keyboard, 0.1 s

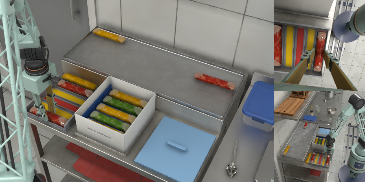R -378 1167 1095, 0 100 0, -48 0 -88, 40. Base. Camera 1209, 0 69 72, 100 0 0

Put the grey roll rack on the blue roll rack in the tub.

> r5 z9
